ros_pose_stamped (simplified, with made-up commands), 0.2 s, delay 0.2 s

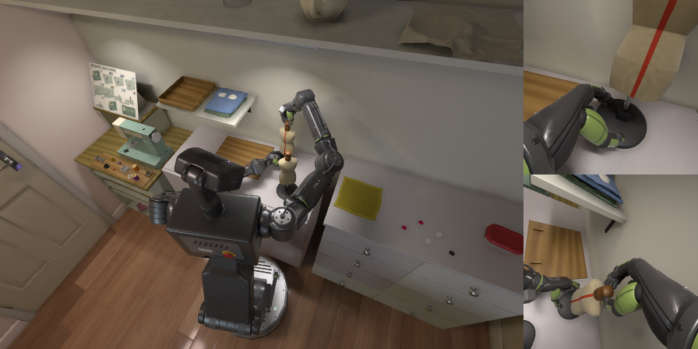R 630 -175 318, -1 -1 -100, 77 63 -1, 20, tips 15 29 124, 24 64 125, 6 64 124, -10 40 65, -21 39 58. L 617 -148 27, 25 -69 -67, -96 -26 -9, 66, tips 16 -7 124, 24 -87 125, 7 -88 126, -10 -40 66, -21 -39 60. Base. Camera -318 -268 1147, 58 16 -80, 17 -98 -7
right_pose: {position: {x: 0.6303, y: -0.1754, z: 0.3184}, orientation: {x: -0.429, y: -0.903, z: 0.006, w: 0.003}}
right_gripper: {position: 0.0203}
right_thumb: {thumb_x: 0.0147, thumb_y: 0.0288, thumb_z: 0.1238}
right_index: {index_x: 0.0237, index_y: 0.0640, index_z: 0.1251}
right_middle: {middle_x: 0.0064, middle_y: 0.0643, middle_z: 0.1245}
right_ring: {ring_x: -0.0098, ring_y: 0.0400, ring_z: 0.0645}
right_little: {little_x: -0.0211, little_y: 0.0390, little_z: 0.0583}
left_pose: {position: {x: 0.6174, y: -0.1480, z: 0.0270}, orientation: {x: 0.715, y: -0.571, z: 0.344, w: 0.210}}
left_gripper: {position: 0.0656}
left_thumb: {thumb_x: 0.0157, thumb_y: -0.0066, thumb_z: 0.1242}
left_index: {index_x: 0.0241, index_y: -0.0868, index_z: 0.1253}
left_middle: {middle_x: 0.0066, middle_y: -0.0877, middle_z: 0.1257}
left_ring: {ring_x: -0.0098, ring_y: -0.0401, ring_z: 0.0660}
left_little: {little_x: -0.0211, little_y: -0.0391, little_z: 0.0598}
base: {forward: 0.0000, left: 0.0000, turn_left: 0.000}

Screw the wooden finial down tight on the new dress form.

right_pose: {position: {x: 0.6293, y: -0.1753, z: 0.3179}, orientation: {x: -0.731, y: -0.682, z: 0.005, w: 0.000}}
right_gripper: {position: 0.0047}
right_thumb: {thumb_x: 0.0166, thumb_y: 0.0469, thumb_z: 0.1181}
right_index: {index_x: 0.0227, index_y: 0.0551, index_z: 0.1223}
right_middle: {middle_x: 0.0063, middle_y: 0.0565, middle_z: 0.1217}
right_ring: {ring_x: -0.0098, ring_y: 0.0399, ring_z: 0.0603}
right_little: {little_x: -0.0200, little_y: 0.0400, little_z: 0.0541}
left_pose: {position: {x: 0.6169, y: -0.1446, z: 0.0160}, orientation: {x: 0.721, y: -0.569, z: 0.336, w: 0.209}}
left_gripper: {position: 0.0643}
left_thumb: {thumb_x: 0.0088, thumb_y: -0.0073, thumb_z: 0.1241}
left_index: {index_x: 0.0240, index_y: -0.0869, index_z: 0.1253}
left_middle: {middle_x: 0.0042, middle_y: -0.0852, middle_z: 0.1261}
left_ring: {ring_x: -0.0099, ring_y: -0.0402, ring_z: 0.0660}
left_little: {little_x: -0.0208, little_y: -0.0390, little_z: 0.0598}
